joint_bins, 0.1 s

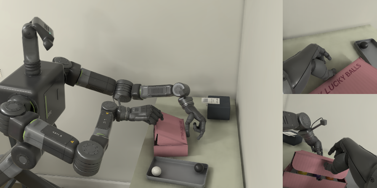R joints 78 15 -89 111 -6 -84 101, 529 86 925, 61 31 -73, 78 -5 62, 15, tips 15 25 124, 16 67 125, 6 43 71, -10 40 64, -21 39 58. L joints 66 17 -32 51 66 -66 19, 685 113 839, -17 -63 -76, -98 10 14, 18, tips 15 -25 124, 16 -71 126, 7 -44 74, -10 -40 66, -21 -39 60. Torso joints 211. Base. Camera 746 -1181 1727, -19 87 -46, 98 19 -5

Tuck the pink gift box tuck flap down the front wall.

130 128 131 127 132 129 125 53 128 128 128 128 128 128 128 128 128 128 128 128 128 128 128 128 128 128 128 128 128 128 56 127 129 128 128 128 128 128 128 128 128 128 128 128 128 128 128 128 128 128
